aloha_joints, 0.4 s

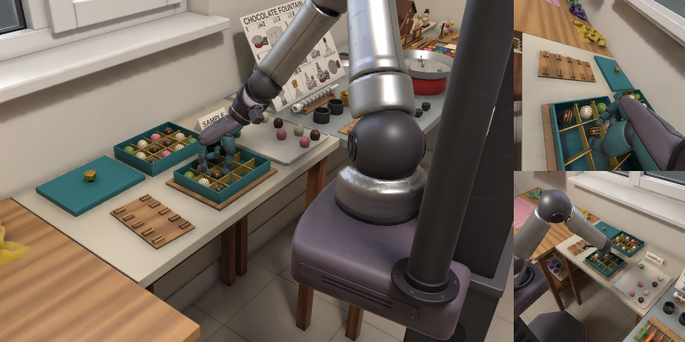R joints 55 46 28 108 41 26 -108, 482 -138 796, -3 5 -100, 82 58 0, 13, tips 16 27 125, 15 68 126, 7 44 66, -10 42 59, -22 41 54. Torso joints 631. Camera -114 718 1430, 42 -74 -52, -86 -50 2
[0.966, 0.804, 0.481, 1.883, 0.720, 0.450, -1.890, 0.14, 0.016, 0.027, 0.125, 0.015, 0.068, 0.126, 0.007, 0.044, 0.066, -0.010, 0.042, 0.059, -0.022, 0.041, 0.054, 0.631]

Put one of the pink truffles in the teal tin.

[0.968, 0.721, 0.402, 1.833, 0.703, 0.584, -1.805, 0.15, 0.016, 0.026, 0.124, 0.015, 0.067, 0.125, 0.007, 0.044, 0.071, -0.010, 0.041, 0.064, -0.022, 0.041, 0.057, 0.632]
